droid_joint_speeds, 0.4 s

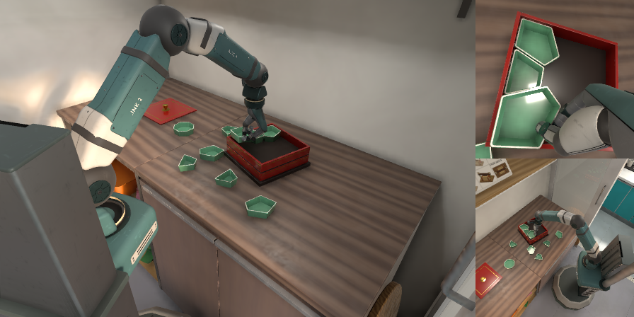R joints 26 37 86 55 50, 565 -210 109, -13 58 -81, 20 -78 -59, 0, tips 33 52 119, 19 50 122, 5 40 64. Torso joints 543. Base. Camera -333 -409 640, 81 20 -56, 25 -97 1

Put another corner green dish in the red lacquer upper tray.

[0.00, 0.07, 0.06, -0.15, 0.00, 1.00, 0.005, -0.008, 0.005, -0.001, 0.005, 0.003, 0.000, 0.000, 0.000, 0.000, 0.000, 0.000, 0.000]
